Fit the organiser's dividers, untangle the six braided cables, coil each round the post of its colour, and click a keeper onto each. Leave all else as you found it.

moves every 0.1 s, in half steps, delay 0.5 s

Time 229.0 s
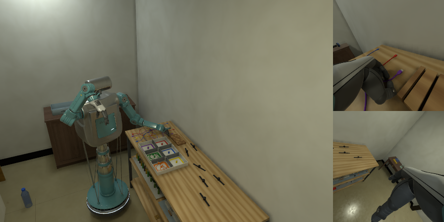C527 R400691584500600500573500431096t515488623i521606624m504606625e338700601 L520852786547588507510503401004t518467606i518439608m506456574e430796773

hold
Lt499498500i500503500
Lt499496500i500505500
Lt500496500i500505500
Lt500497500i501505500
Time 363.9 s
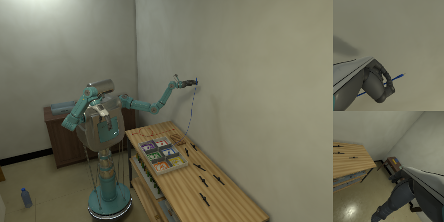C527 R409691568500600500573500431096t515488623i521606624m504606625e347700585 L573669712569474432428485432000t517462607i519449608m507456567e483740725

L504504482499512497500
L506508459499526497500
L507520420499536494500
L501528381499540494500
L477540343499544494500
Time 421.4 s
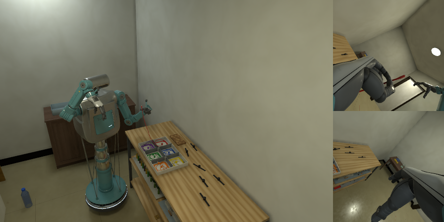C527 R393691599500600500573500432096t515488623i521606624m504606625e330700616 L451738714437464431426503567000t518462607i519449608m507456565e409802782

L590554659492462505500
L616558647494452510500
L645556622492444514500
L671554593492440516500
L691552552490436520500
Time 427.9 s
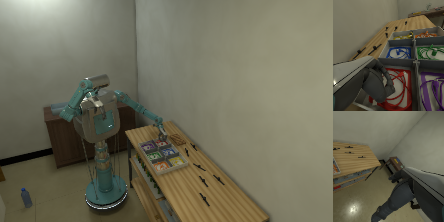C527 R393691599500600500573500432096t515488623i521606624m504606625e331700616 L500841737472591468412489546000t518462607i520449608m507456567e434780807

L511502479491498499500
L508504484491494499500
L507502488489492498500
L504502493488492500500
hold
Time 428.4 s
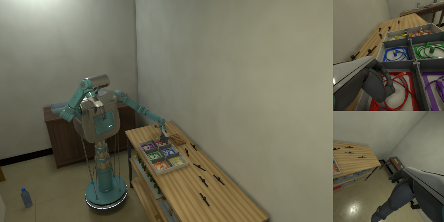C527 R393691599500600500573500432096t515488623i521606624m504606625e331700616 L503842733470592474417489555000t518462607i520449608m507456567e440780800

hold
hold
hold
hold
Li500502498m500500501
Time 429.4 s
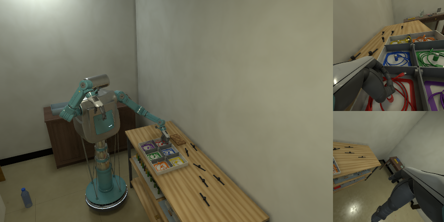C527 R393691599500600500573500432096t515488623i521606624m504606625e331700616 L505842729472589464414494551000t518462607i519449608m507456567e439783797

Lm499500504
L500498500
hold
L500498500
L500496500
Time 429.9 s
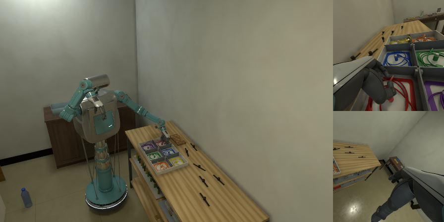C527 R393691599500600500573500432096t515488623i521606624m504606625e331700616 L505842729472589464414494551004t518467606i518439608m507456571e439783797

L499492502
L498486503t500501500i500499500
L497482505
L496478507
L496476507
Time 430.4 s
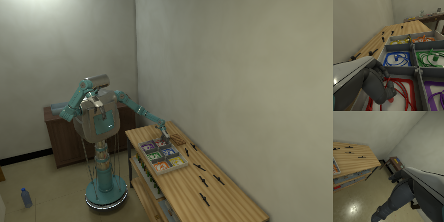C527 R393691599500600500573500432096t515488623i521606624m504606625e331700616 L505842729472589464414494551005t518467606i518439608m506456574e439783797

L496472507
L497466505
L498460503
L499460502
L500470500
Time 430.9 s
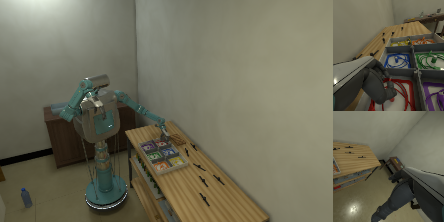C527 R393691599500600500573500432096t515488623i521606624m504606625e331700616 L504838730472589464414494551006t518468606i518438608m506456574e439781800

hold
L501496498
hold
hold
hold
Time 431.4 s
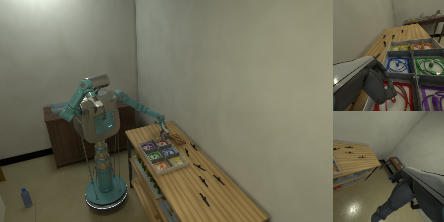C527 R393691599500600500573500432096t515488623i521606624m504606625e331700616 L504828731472589464414494551006t518468606i518438608m506456574e439778805

Lt500504504i498495506
Lt500515514i497482515
Lt501527518i497467516
Lt500536512i499465508
Lt498528503
Lt497516498i501490498
Lt497507498
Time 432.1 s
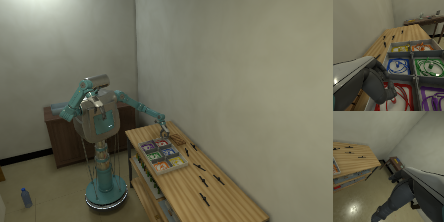C527 R393691599500600500573500432096t515488623i521606624m504606625e331700616 L504827731472589464414494551010t518471609i517435612m506456574e440777805

hold
hold
hold
hold
hold
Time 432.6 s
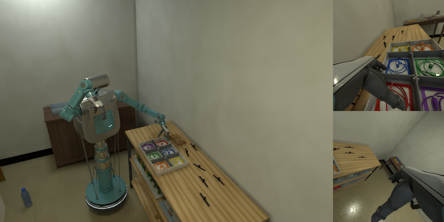C527 R393691599500600500573500432096t515488623i521606624m504606625e331700616 L504827731472589464414494551069t516510624i515395624m506456575e440777805

B503499500
B508497500
B515494500
B522492500
B530489500
B536486500
B542484500
B547482500
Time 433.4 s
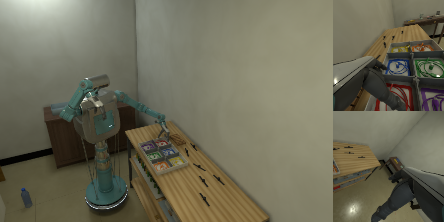C527 R394691596500600500573500432096t515488623i521606624m504606625e332700613 L505827728472589464414494551072t515512623i516395624m506456575e441777802

B552480500
B556479500
B560478500
B563476500
B565475500
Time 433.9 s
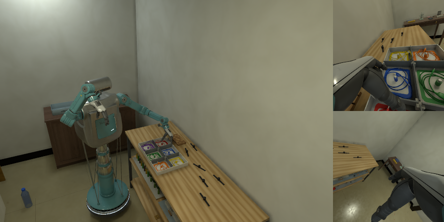C527 R402691579500600500573500432096t515488623i521606624m504606625e339700598 L514827711472589464414494551072t515512623i516395624m506456575e448777787

B566475500
B567475500
B567475500
B566475500
B563476500
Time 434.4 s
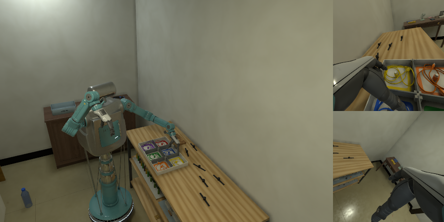C527 R418691548500600500573500432096t515488623i521606624m504606625e354700568 L529827680472589464414494551072t515512623i516395624m506456575e463777757

B561477500
B558478500
B554480500
B549481500
B544483500
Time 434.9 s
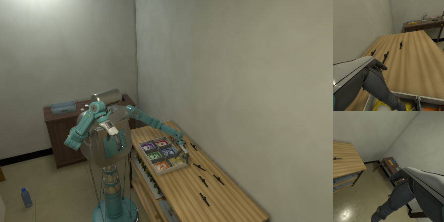C527 R435691513500600500573500432096t515488623i521606624m504606625e371700534 L546827645472589464414494551072t515512623i516395624m506456575e480777723

B538485500
B532488499
B526491499
B519493500
B512496501
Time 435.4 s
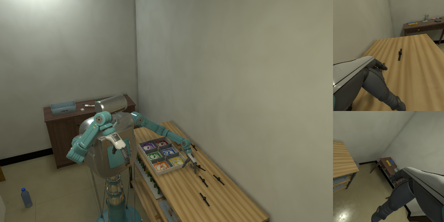C527 R450692482500600500573500432096t515488623i521606624m504606625e388700500 L561827615472589464414494551072t515512623i516395624m506456575e497777689

hold
hold
hold
hold
hold
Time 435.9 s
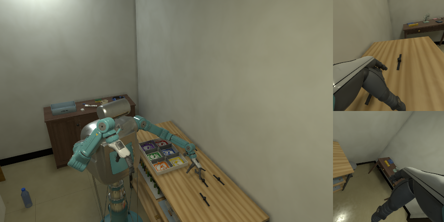C527 R456692470500600500573500432096t515488623i521606624m504606625e394700487 L567828602472589464414494551072t515512623i516395624m506456575e503777676

hold
hold
hold
hold
hold
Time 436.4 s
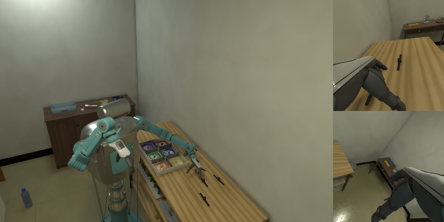C527 R456691470500600500573500432096t515488623i521606624m504606625e394700487 L567827603472589464414494551072t515512623i516395624m506456575e503777676

R500504500 L500498500
R500512500e501512498 Le502506504
R500520500e501520498 Le505512508
R501528498e499526497 L500500500e505516510
R501530498e499528497 Le507518511
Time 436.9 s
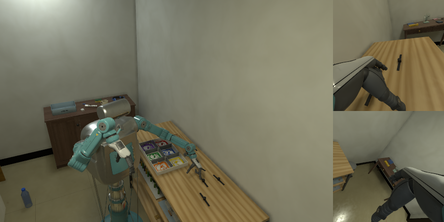C527 R456691470500600500573500432096t515488623i521606624m504606625e394700487 L567827602472589464414494551072t515512623i516395624m506456575e503777676

R500536500e500534496 Le507520511
R500540500e500538496 Le509522512
R502542501e499540494 Le509522512
R502542501e499540494 Le510524511
R500540500e499540494 Le510522511
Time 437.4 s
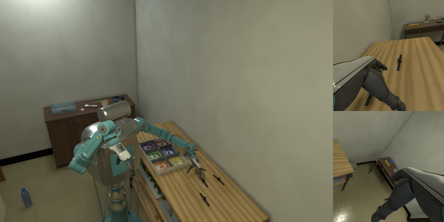C527 R456697470500600500573500432096t515488623i521606624m504606625e394705486 L567827603472589464414494551072t515512623i516395624m506456575e504780678

R498540499e499538494 Le508522510
R498538499e499536494 Le509520508
R500532500e499530494 Le507518507
R499526502e499524494 L500502500e507514504
R499518502e498518496 Le503510502
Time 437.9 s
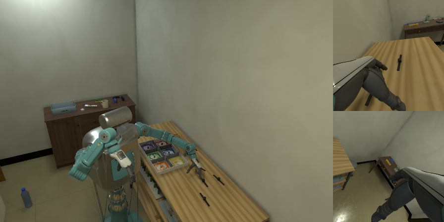C527 R456707470500600500573500432096t515488623i521606624m504606625e393714485 L567827603472589464414494551072t515512623i516395624m506456575e506785681

R499512502e499512497
hold
hold
hold
hold
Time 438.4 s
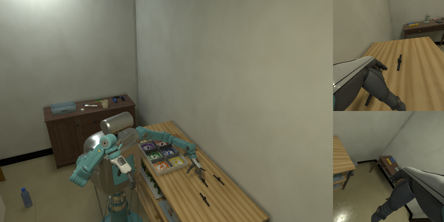C527 R456715470500600500573500432096t515488623i521606624m504606625e393722483 L567827602472589464414494551072t515512623i516395624m506456575e508790683

R500502500
Lt500493502i500502501
L505498508501498498500t500488501i499507501
L515494518505494496500t500484501i499512501
L530492535511486490500t500488500i500512500
L545494553515480483500t500489500i500512500
L561498577519470477500t500488500i500512500
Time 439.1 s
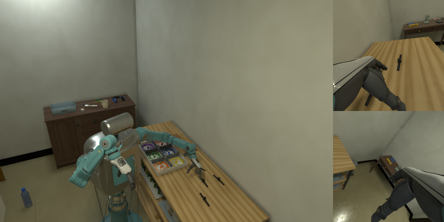C527 R456716470500600500573500432096t515488623i521606624m504606625e393724483 L567827602472589464414494551071t515512623i516395624m506456575e508791683

L571502595523462474500t500488500i500513500
L569508608525456475500t500489500i500512500
L564512614525454475500t500499500i500503500
L552514619523450479500t500498500i500504500m500500499
L542512619519448484500i500504500m501500500
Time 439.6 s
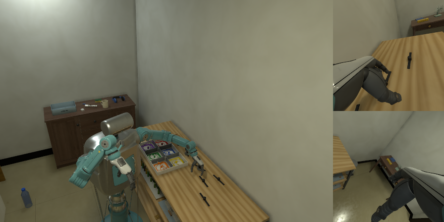C527 R456716470500600500573500432096t515488623i521606624m504606625e393724483 L577826614487595470407499537040t515490624i515415625m506456575e507787687

L532508620514444485500t500496500i500505500
L525502623509440485500t500499500i500501500
L522494629502432485500t500495499i500504499m500500499
L520488632495426485500t500499500i500501500m499500500
L512484634487418483500t500496500i500504500m499500499e496522488
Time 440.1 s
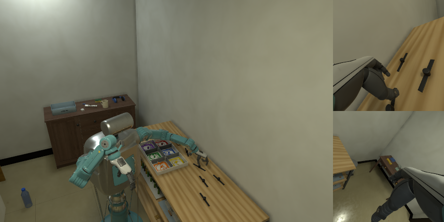C527 R456716470500600500573500432096t515488623i521606624m504606625e393724483 L592829644514599491401514498026t515482625i515426625m506456574e501789690

L504482639481412481500t500500501i500499500m500500501
L490488642475404483500i500499500
L478496643473400483500t500501500
L461510640472398488500e519506477
L449522633473400490500e524494484
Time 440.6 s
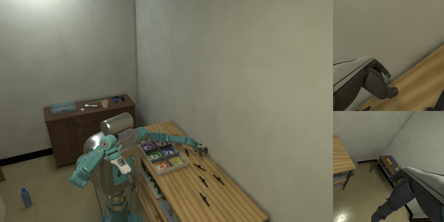C527 R456716470500600500573500432096t515488623i521606624m504606625e393724483 L598827674527596502418524448020t515478624i515429625m506456574e497795689

L446530615477414495500
L450530593481430500500
L463526564487450502500
L476522539492468502500
L486528519497484501500
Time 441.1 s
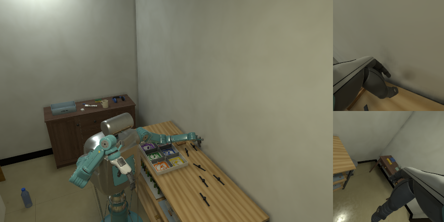C527 R456716470500600500573500432096t515488623i521606624m504606625e393724483 L592825711536593509490513401020t515478625i515429625m506457575e499799684

L494536506
L498538499500498500500
L500530500
L500518500
L500508500
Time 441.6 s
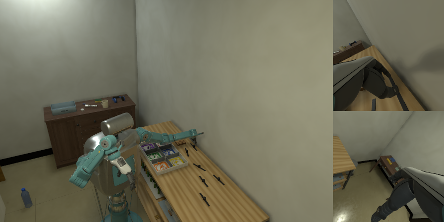C527 R456716470500600500573500432096t515488623i521606624m504606625e393724483 L582832729532594513537500407021t515478625i515429625m506457575e505796682

L500502500
L500502500
hold
hold
hold
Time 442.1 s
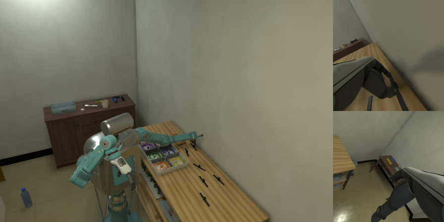C527 R456716470500600500573500432096t515488623i521606624m504606625e393724483 L582839730532594513538500408021t515478625i515429625m506457575e505797681

L501510498
L501520498
L500524500
L500522500
L500520500
L498518499
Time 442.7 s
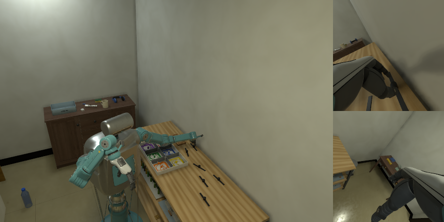C527 R456716470500600500573500432096t515488623i521606624m504606625e393724483 L582840730532594513538500408021t515478625i515429625m506457575e505797681

hold
hold
hold
Lt500494500i500504500
hold
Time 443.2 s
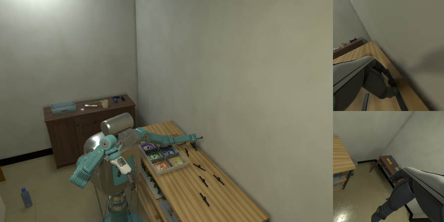C527 R456716470500600500573500432096t515488623i521606624m504606625e393724483 L582845730532594513538500408021t515478625i515429625m506457575e506798679

Lt500494500i500504500
Lt500495500i500504500
Lt500495500i500504500
Lt500496500i500504500
Li500502500
Lt500493498i500506498m500500499
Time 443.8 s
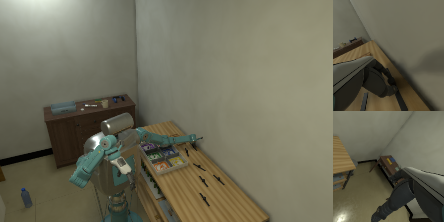C527 R456716470500600500573500432096t515488623i521606624m504606625e393724483 L582846730532594513538500408014t515473625i515432625m506457575e505799679

Lt501486495i502513496m500500497
Lt502481493i503519494
Li503518494m500500497
Li503519494m500500497
Lm500500497
Lm500500497
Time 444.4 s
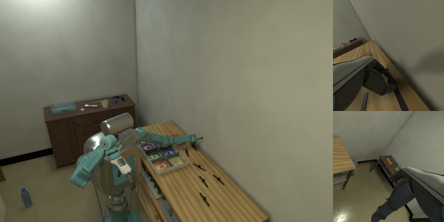C527 R456716470500600500573500432096t515488623i521606624m504606625e393724483 L582846730532594513538500408006t515468624i515436625m507456573e505799679

hold
Lm500500497
hold
L500498500m500500497
L500484500
